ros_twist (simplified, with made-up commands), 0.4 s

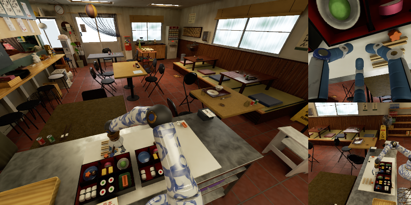R 564 191 893, 14 0 -99, 73 67 10, 28, tips 0 -23 147, 18 11 146, -19 11 146. Base. Camera 24 122 1597, 79 -27 -55, -32 -95 0

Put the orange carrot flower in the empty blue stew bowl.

twist: {linear: {x: 0.074, y: 0.194, z: -0.012}, angular: {x: -0.16, y: -0.22, z: 0.20}}
gripper: {position: 0.030}
thumb: {thumb_x: 0.000, thumb_y: 0.000, thumb_z: 0.000}
index: {index_x: 0.000, index_y: 0.000, index_z: 0.000}
middle: {middle_x: 0.000, middle_y: 0.000, middle_z: 0.000}
cmd_vel: {linear: {x: 0.000, y: 0.000}, angular: {z: 0.000}}
